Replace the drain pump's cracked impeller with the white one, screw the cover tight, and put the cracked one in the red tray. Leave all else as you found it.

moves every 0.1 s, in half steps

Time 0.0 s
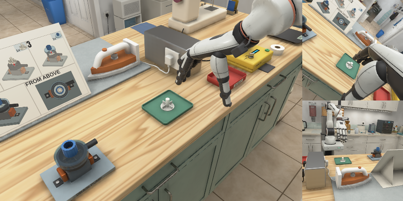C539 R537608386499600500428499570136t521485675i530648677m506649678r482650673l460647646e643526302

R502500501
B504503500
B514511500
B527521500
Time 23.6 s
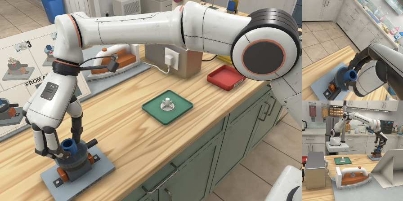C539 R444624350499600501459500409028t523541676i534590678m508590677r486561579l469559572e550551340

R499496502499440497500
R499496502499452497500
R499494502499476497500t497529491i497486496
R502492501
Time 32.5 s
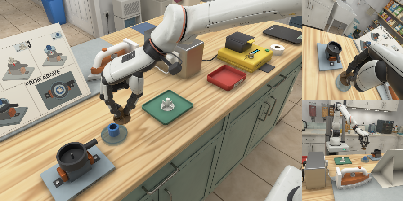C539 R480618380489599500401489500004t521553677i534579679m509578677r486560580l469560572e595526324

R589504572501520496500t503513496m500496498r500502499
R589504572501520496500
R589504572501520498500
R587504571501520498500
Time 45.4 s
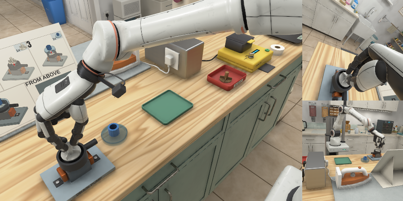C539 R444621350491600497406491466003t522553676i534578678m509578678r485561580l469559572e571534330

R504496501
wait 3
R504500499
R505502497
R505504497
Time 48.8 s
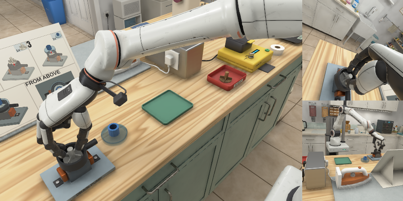C539 R444625350491600497407491465022t521545677i534588678m508588678r486557594l469555584e570534330

R511452512501494498500
R519446527501494498500t500497500i500503500m500503500
R535462557501492496500t500492500i500508500m500508500
R550486581502490494500t500487500i500513500m500513500
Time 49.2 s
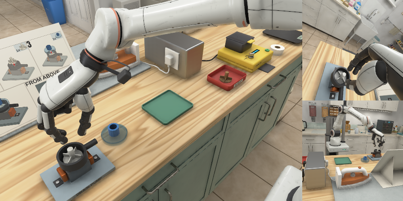C539 R448616356493600498408493461029t521541677i534592678m508592678r486557594l469555584e572533331

R559508592502490494500
R558518589501490496500
R554538584502490494500
R548554574502490494500
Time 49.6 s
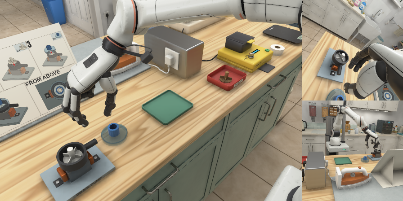C539 R460620375496600499411496454049t521531677i534602678m509602678r486557594l469555584e573535338

R537562556502490494500
R529558542502492494500
R519544527
R513530519501498498500
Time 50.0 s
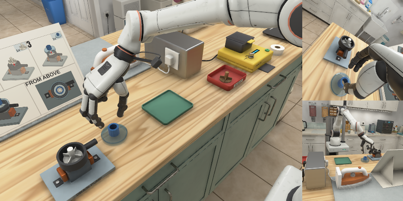C539 R466633385499600500414499449049t521531677i534602678m509602678r486557594l469555584e570539345

R508514507
hold
hold
R501508503t500501500i500499500m500499500
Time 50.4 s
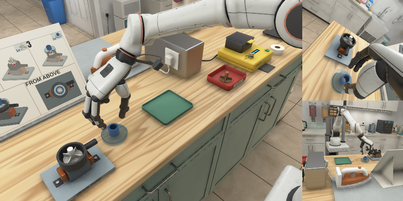C539 R467635386499600500414499448049t521531677i534602678m509602678r486557594l469555584e569539346

R503520505
R503530503
R502534501
R502530501502500501500
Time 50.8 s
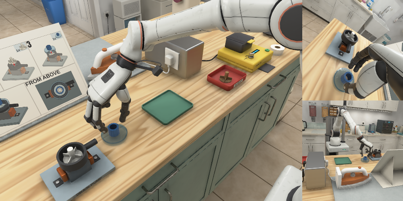C539 R467641387500600500414500448048t521532677i534601678m508601678r486557594l469555584e568541347

R502524501t500503500i500496500m500498500
R503520499t500508500i500491500m500492500
R503518499t500512500i500488500m500489500
R503510499t500505500i500494500m500490500
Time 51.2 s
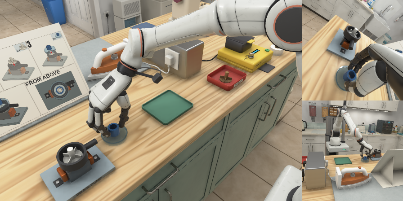C539 R467646387500600500415500448032t521539677i534593679m508593678r486557594l469555584e566542348

Rt500498500i500499499m500496500
R504500501t501507498i499494498m500499499r500500499
Rt502521494i499489497m500494497r500500496l501501497
Rt503533490i498484496m500488495l501501496
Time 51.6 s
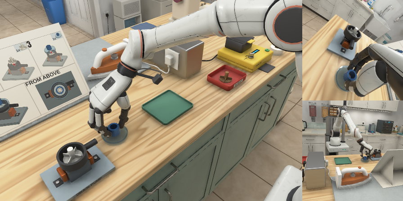C539 R467646387499600500415500448030t521540676i534591678m509591677r486557592l470556583e566542348

Rt504535488i497482494m500486494r500500496
R503496499500498500500i497481494r500500496l501501497
R501482498500494500500t504532489r500500496l501501497
R499464496500488500500t504531490i497482495r500501496l500501497
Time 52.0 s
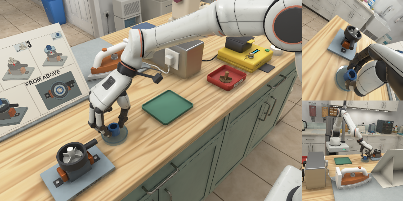C539 R467645387499600500416500446028t521542676i535591678m509590677r486557587l470557578e566542348

R499440496500480500500t504530490m499487495r500501496l500501497
R498422493500474500500t504528491i497483495m499488495r499501496l500501497
R493410487500468500500t504526492i497484495m499489496r499501496l500501497
R489406480499464497500t503525492i497485495m500490496l500501497
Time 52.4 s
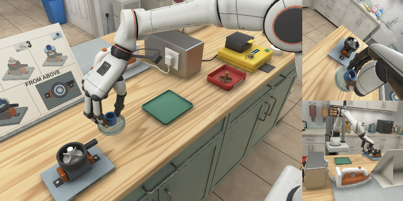C539 R466630385498600501427500431028t521541676i535591679m508590677r486559582l469559574e566542348

R482418469499462497500t503524493r500502498
R474436456499462497500i497486496m500491497r500502498
R464458441499462497500
R455474428499462497500t503524493r499501499
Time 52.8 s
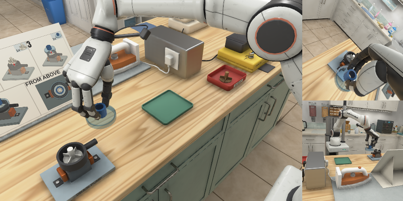C539 R460615376499600501450500414028t521541676i534592679m509590677r486560580l469559572e558548348

R449490415499464497500t503523493
R446498410498464499500
R452502418498468499500
R460502433498472499500
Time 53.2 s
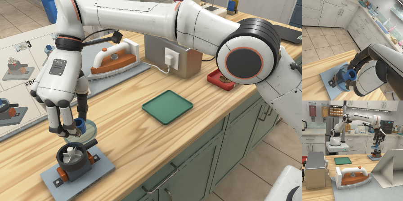C539 R449615358500600501475501403028t521541676i534592679m509591677r485561579l469559572e545558345

R471502451500480500500
R481502467500488500500
R495498484497494501500
R501498496
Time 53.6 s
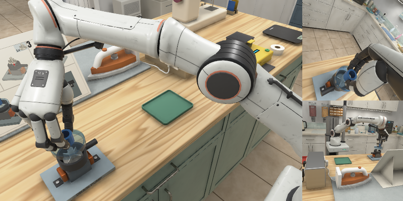C539 R443615350500600501486501401028t521541676i534592679m509591677r485561579l469559572e538567344

hold
hold
R504508499
R504520499
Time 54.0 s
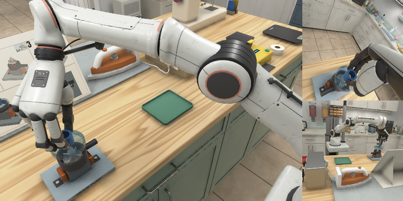C539 R444616350499600500485500401028t521541676i534592679m509591677r485561579l469559572e538566344

R505526497
R503526497
R503520499
R504516501
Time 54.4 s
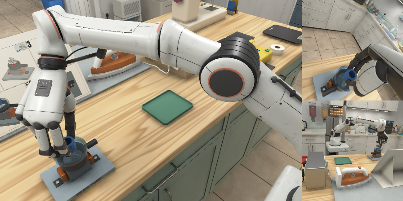C539 R444622349500600500485500401028t521541676i534592679m509591677r485561579l469559572e538565343

R504512501
R504510501500504500500
R503506499500524500500
R503504499500546500500
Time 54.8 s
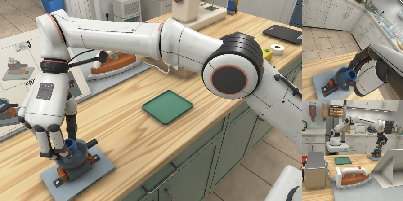C539 R444624350500600500478500402028t521541676i534591678m509590677r485561579l469559572e541562343

R504504499501556503500t504525493i498485496m500490496
R504504499501564503500
R504504499501574503500
R504504499501580503500
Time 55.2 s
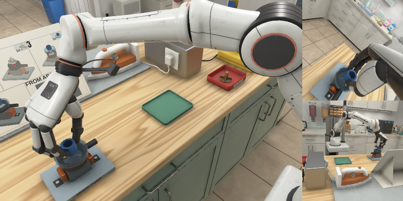C539 R444624350501600500435500424028t520540676i534590678m509590677r485561579l469559572e554546337

R505504497501576503500
R505504497501572503500
R503504497501568503500t505525493i498487496m499492497
R503504497501560503500
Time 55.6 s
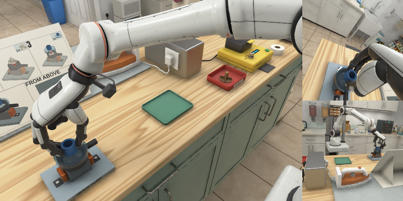C539 R444624350500600499405500469028t520540676i534590678m509590677r485561579l469559572e567536330

R503504497504550501500
R503504497504546501500
R503504497502546501500
R503504497502546501500
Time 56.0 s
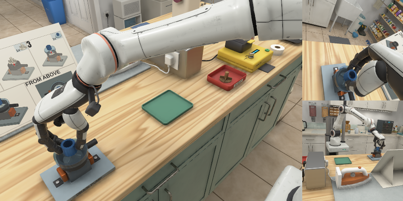C539 R444624350499600499400499505028t520540676i534590678m508590677r485561579l469559572e573532325

R503504497503544499500
R503504497503542499500
R501504496502542501500
R501504496502544501500
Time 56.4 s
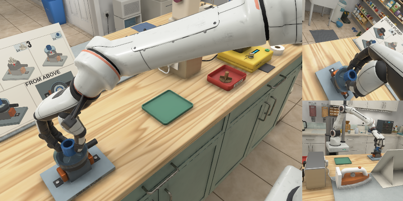C539 R444624350499600499407499537028t519540676i534590678m508590677r485561579l469559572e574531322

R501504496501550498500
R501504496501556498500t507525493
R501504496503560499500
R501504496503566499500
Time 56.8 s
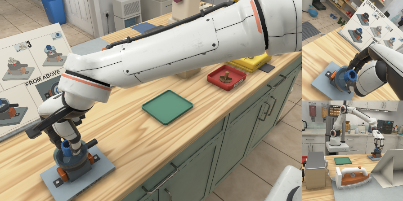C539 R444624350499600499430500571028t519541676i534590678m508590677r485561579l469559572e571533319

R501504498503578499500
R501504498501586496500
R499504497501586496500
R499504497501584498500
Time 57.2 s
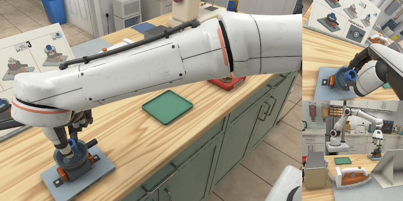C539 R444624350498600500483500599028t520540676i534590678m508590677r485561579l469559572e557540315

R501504498501578498500
R501504498501572496500t508525493i497486496
R500504500499568496500
R501504498499550497500t504513497i499493498m500495498
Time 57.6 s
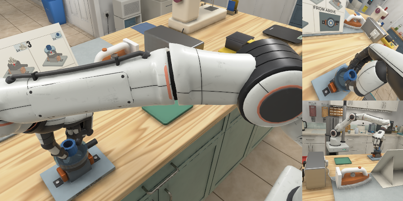C539 R444624349499600501537500593028t521541676i534591679m508590677r485561579l469559572e540555315

Rt499500500i501499500m500499500
Rt499499500i501500500m500501500
Rt500498500i500501500m500501500
R500504500500486500500t500498500i499501500m500502500
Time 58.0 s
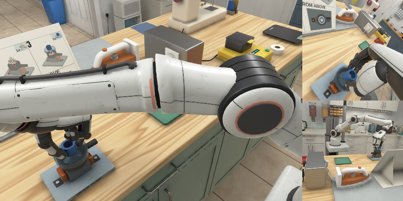C539 R444625349500600500546500589032t520539676i535593679m508592677r485561579l469559572e537559315

R502500501500460500500t500497500i499502500m500502500
R504496499500440500500t501495500i500507499m500507500r500500504l501498504
R504496499499430502500i500506499m501507500r500498505l500498504
R504496501499426502500m501504500r500497509l501497508
